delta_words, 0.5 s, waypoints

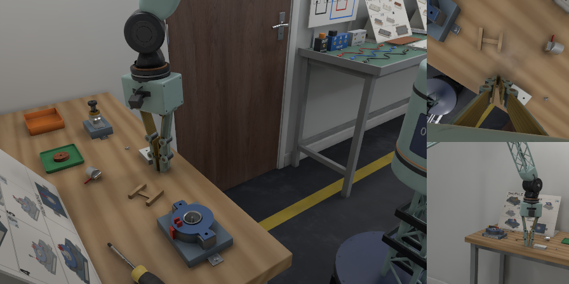R -149 464 728, 0 100 0, -87 0 49, 7. Base. Camera 487, -1 49 87, 100 2 0

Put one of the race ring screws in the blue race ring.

R right 3 up 54 near 5 tipnear 1 ccw 1 tipright 2 close 7 B500500500
